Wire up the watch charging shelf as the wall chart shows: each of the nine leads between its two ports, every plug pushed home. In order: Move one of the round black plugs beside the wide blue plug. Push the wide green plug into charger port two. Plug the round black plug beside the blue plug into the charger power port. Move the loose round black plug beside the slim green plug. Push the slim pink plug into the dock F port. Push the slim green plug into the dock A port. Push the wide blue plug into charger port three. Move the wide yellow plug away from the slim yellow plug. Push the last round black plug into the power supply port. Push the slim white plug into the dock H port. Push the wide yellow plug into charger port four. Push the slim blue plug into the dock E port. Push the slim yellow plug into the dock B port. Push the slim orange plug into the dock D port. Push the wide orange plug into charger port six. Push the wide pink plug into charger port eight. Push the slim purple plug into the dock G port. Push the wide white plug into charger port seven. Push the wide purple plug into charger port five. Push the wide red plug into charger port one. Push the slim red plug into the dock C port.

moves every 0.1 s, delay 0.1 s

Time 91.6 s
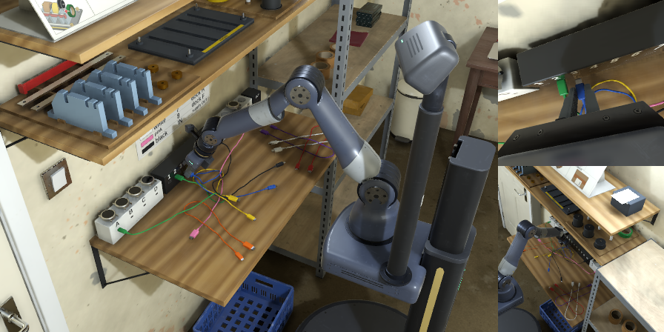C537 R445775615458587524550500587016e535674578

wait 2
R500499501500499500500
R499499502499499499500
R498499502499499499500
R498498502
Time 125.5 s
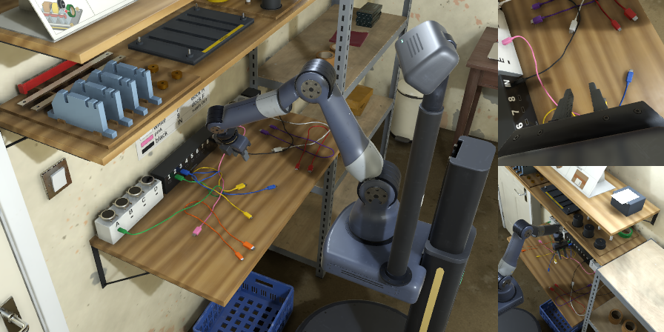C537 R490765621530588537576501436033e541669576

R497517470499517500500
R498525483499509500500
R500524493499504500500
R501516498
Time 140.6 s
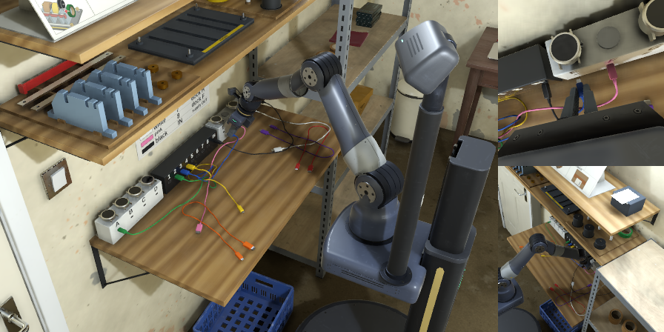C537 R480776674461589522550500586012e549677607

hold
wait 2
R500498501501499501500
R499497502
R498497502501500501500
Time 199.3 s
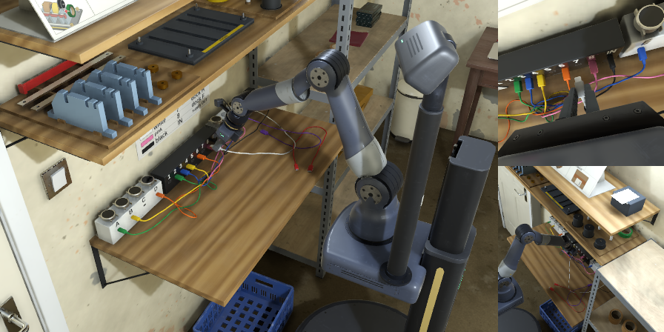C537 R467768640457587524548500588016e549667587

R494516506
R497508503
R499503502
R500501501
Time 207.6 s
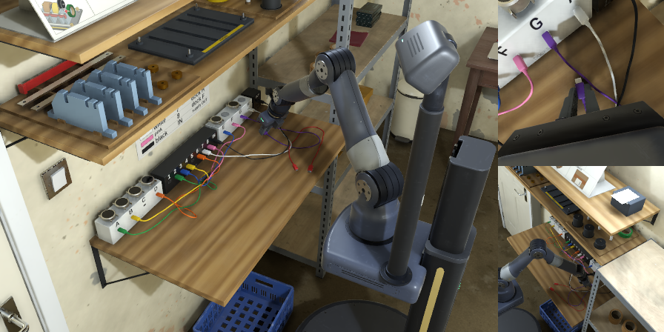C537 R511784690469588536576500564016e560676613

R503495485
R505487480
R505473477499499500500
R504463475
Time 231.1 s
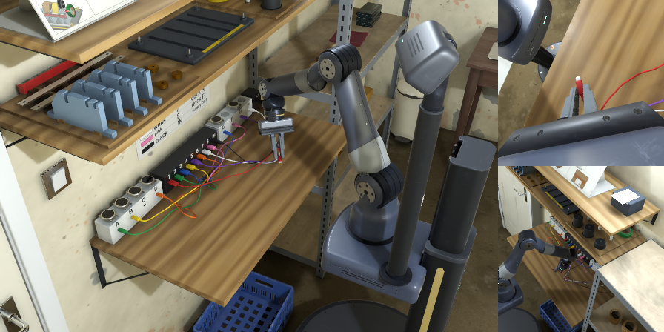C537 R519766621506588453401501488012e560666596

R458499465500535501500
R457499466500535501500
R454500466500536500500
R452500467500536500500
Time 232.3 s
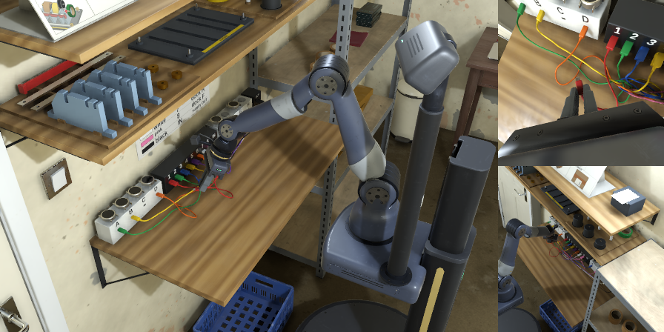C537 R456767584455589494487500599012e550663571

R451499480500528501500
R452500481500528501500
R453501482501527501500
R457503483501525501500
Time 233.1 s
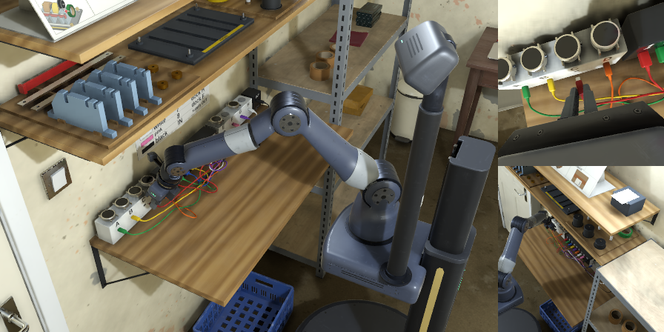C537 R422772571460589523550499587012e523682558

R499507502
R499503501
R500501501
hold
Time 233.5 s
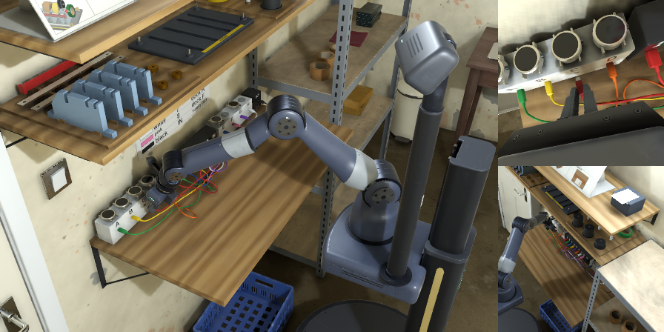C537 R421775571460589523550500587012e521685558

hold
R501499500
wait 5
R502498501
hold
hold
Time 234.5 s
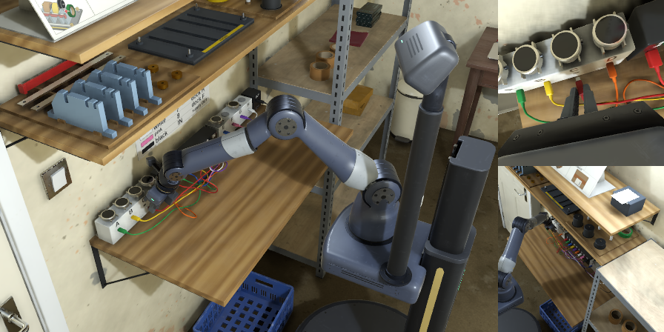C537 R421776572460589523550500587012e521685558

hold
R500499501500500501500
R499498502501500502500
R499498503501500502500
R499498503
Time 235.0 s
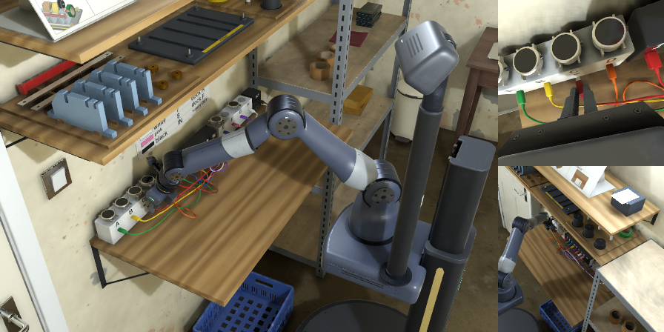C537 R421775572459588524549500587012e521685558

R497498503500500501500
R495499504
R495499504
R494498505
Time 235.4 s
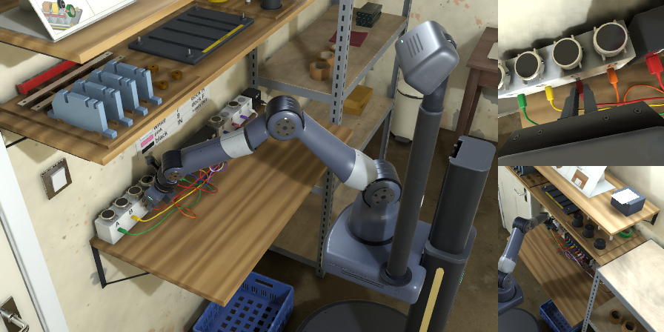C537 R419775573458588524549500587012e520686559

R492498506
R491499506
hold
hold
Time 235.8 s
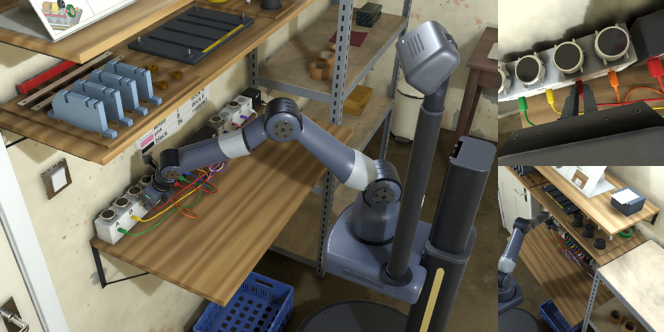C537 R418775574459588524550500587012e519687559

R499499502
R504499500
R504499499
R504498500
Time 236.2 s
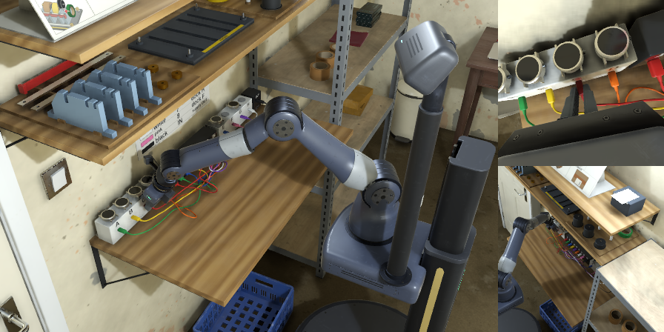C537 R418775574457587524549500587012e519686559

R504498500
hold
R504498500500501500510
R504498500500501500507
hold
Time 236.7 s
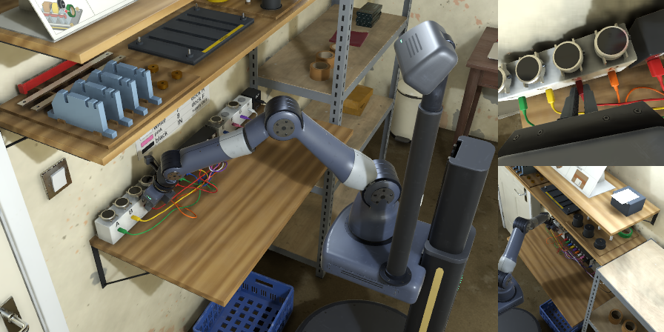C537 R418775574457587524550500587017e520686559

hold
hold
R501496500
R502491501
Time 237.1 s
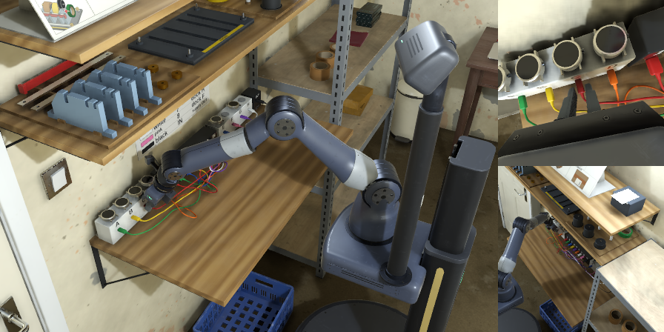C537 R419775573457587524550500587019e520686559

R506482503
R513475506
R523468511501500501500
R533466517501500502540
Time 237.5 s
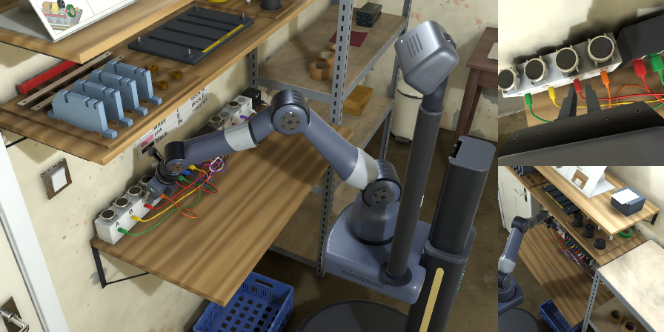C537 R422767575457587525550500587019e523682559

R545468523501500503540
R553472527502500503537
R558478529502500503500
R559484530502500503500
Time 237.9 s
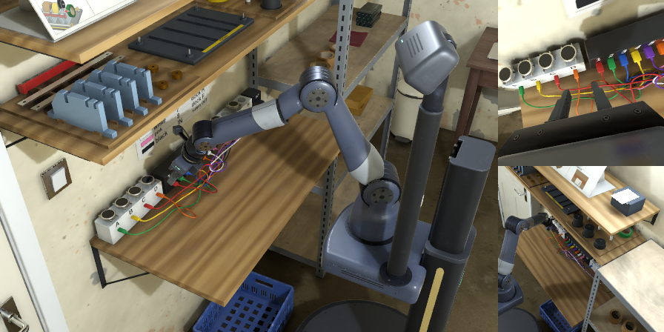C537 R442754585453584527550500587045e541667563

R559488530502501503500
R559489530502501503500
R559489530502500503500
R559489530502500503500
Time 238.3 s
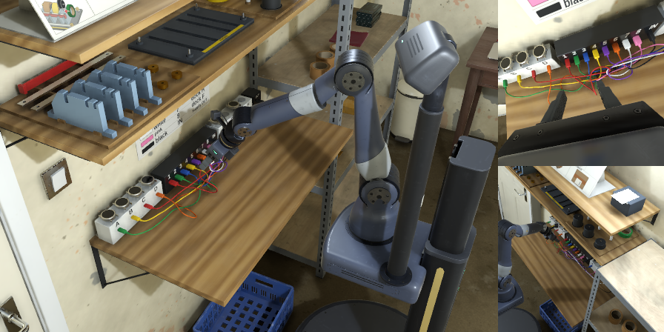C537 R467749598449581529550501587060e564656565

R556490528502501502500
R554490527502501502500
R545492523501500502500
R535494519501500502500
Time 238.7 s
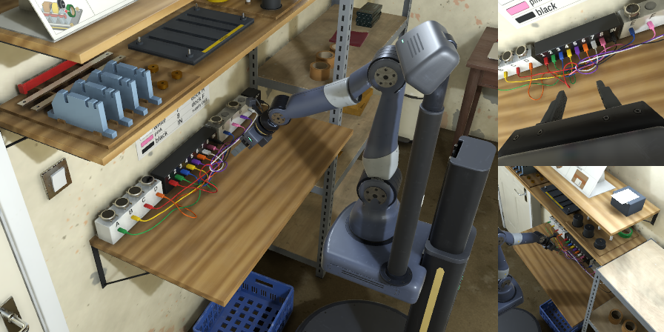C537 R491744609445578531550500586060e585652562

R522496512
R513497507
R506499504
hold
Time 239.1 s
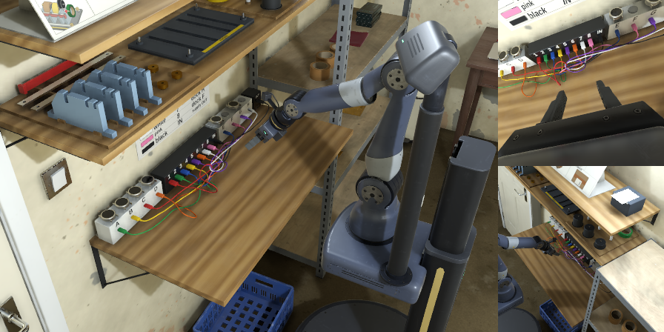C537 R500743614444577532550500586060e594652558

hold
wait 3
R500500500
R499500500
hold
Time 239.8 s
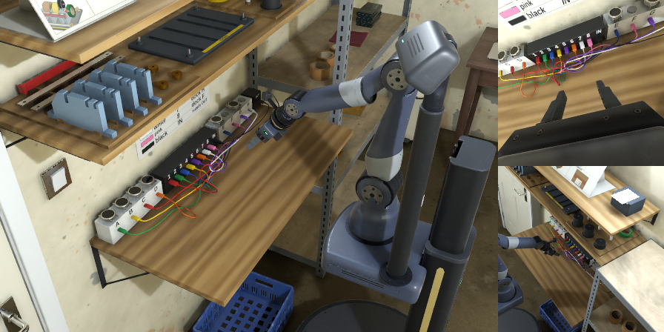C537 R500743614445577532550500586060e594652558

R500500501
hold
hold
hold
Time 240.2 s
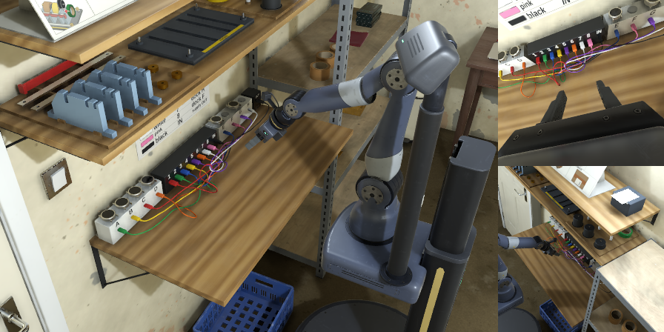C537 R499743614445577532550500586060e593652558

hold
hold
hold
hold
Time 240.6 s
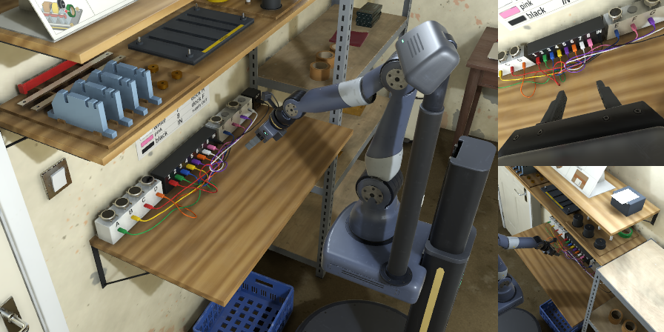C537 R499743614445577532550500586060e593652558

done
